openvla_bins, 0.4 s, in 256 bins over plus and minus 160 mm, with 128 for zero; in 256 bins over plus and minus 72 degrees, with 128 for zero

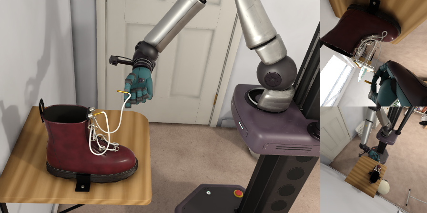R -90 -35 847, -15 16 -98, -1 99 16, 0, tips 17 38 106, 20 52 108, 7 44 64, -10 43 57, -22 42 52. Base. Camera 748, 11 -80 -59

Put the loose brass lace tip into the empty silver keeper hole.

103 151 130 128 122 133 1 128 128 128 128 128 128 128 128 128 128 128 128 128 128 128 128 128 128
